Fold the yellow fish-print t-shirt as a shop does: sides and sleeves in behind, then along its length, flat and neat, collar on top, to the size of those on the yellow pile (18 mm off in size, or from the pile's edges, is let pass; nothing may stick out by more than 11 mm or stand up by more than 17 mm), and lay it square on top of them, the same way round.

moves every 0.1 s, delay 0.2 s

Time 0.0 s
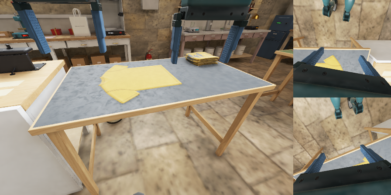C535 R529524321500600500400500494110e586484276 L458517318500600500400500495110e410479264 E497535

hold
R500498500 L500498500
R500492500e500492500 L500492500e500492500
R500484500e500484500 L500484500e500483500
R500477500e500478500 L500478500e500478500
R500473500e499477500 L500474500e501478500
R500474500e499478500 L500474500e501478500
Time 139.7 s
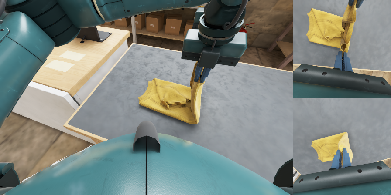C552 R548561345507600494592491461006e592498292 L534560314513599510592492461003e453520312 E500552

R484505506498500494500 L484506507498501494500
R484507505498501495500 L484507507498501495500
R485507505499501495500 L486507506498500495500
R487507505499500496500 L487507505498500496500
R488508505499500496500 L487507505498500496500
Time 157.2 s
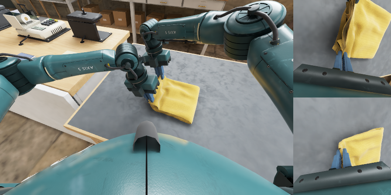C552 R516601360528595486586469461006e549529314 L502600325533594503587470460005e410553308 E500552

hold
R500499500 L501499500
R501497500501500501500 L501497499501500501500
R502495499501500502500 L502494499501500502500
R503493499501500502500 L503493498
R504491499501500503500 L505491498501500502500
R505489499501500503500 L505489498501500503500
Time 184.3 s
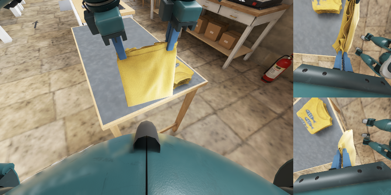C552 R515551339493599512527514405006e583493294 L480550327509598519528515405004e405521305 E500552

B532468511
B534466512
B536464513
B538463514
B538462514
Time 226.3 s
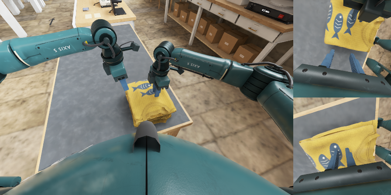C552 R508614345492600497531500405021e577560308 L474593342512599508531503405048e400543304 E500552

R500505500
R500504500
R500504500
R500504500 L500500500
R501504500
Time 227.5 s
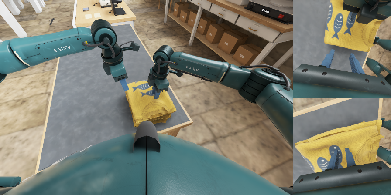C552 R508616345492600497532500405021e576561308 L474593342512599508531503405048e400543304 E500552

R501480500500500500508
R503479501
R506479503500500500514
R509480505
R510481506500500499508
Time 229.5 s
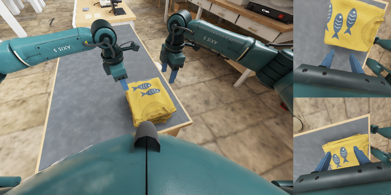C552 R521593353497600499531500405070e582548309 L474593341512599508531503405048e400543304 E500552

R509491499500500500526 L493491493500500500526
R511489499 L491488491
R513487499500500500512 L489487490500500500520
R514486499 L488486489
R514486499 L488486489500500500516
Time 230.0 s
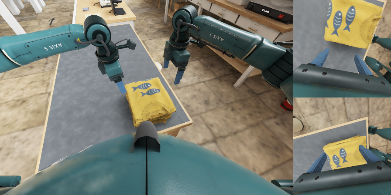C552 R525589353497600499531500405105e585547308 L471589338512599508531504405083e396541302 E500552

R514486498 L489486489
R514487498e511490495 L488486489500500500505
R514487499 L488486489
R513486499 L489487489
R512488499 L490489490
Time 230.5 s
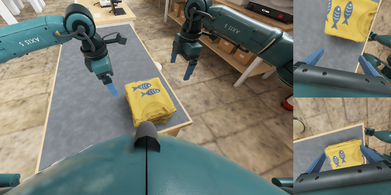C552 R533582352497600499531500405110e590543306 L464582333512599508531504405109e390538297 E500552

R510490499 L491490492
R508493499 L494492494
R505495499e504494498 L496495496
R503497500e502494499 L498498498
hold
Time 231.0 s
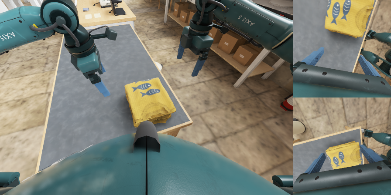C552 R538576351497600499531500405110e594540304 L459576328512599508531504405109e385536293 E500552

L500500500
hold
hold
hold
hold
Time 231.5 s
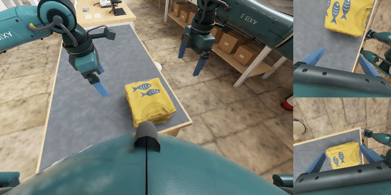C552 R539576351497600499531500405110e595539304 L459576327512599508531504405109e385536293 E500552

hold
hold
hold
hold
hold
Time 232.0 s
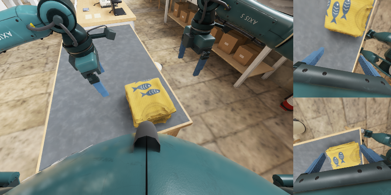C552 R539576351497600499531500405110e595539304 L459576327512599508531504405109e385536293 E500552

hold
hold
hold
hold
hold
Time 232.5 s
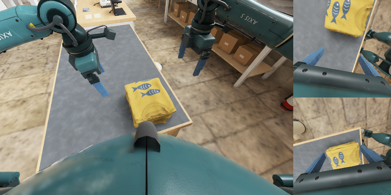C552 R539576351497600499531500405110e595539304 L459576327512599508531504405109e385536293 E500552

done
